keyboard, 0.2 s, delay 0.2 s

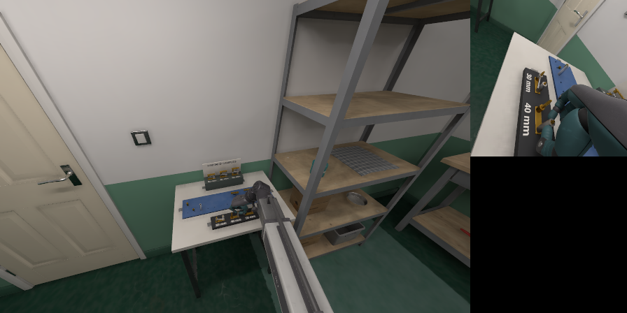R 18 743 575, 0 100 1, -97 0 26, 0, tips 18 35 104, 19 59 104, 7 33 77, -8 29 70, -17 31 62. Base. Camera 783, 0 53 85, 100 0 0

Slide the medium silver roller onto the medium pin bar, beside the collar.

> z3 thumb 0 -1 -1 index 0 2 1 middle 0 1 2 ring 0 1 3 little 0 0 2
